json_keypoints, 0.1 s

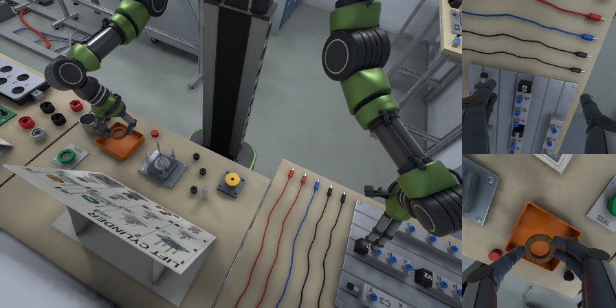R 435 -199 67, 1 -2 -100, 47 -88 2, 42, tips 0 -29 145, 12 29 146, -12 30 147. L 442 594 139, 0 0 -100, -100 0 0, 126, tips 0 75 145, 12 -74 147, -12 -74 147. Base. Camera 807 267 726, -56 -12 -82, -35 93 10
{"right": {"points": [434.0, -196.7, 186.5, 420.8, -171.2, 66.0, 449.7, -225.8, 67.1], "thumb": [0.0, -29.1, 144.9], "index": [11.5, 29.4, 146.3], "middle": [-11.5, 30.2, 146.7]}, "left": {"points": [442.3, 593.8, 259.5, 369.1, 593.5, 139.6, 515.2, 593.6, 139.4], "thumb": [0.0, 75.2, 145.4], "index": [11.5, -74.1, 146.5], "middle": [-11.5, -74.1, 146.5]}, "base": [0.0, 0.0, 0.000]}

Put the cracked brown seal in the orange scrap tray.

{"right": {"points": [433.4, -197.2, 177.0, 423.9, -179.9, 56.3, 446.6, -220.9, 57.8], "thumb": [0.0, -18.6, 142.2], "index": [11.5, 21.4, 144.6], "middle": [-11.5, 21.0, 144.9]}, "left": {"points": [442.4, 594.0, 259.3, 369.0, 593.7, 139.5, 515.1, 593.8, 139.2]}, "base": [0.2, 0.1, 0.000]}
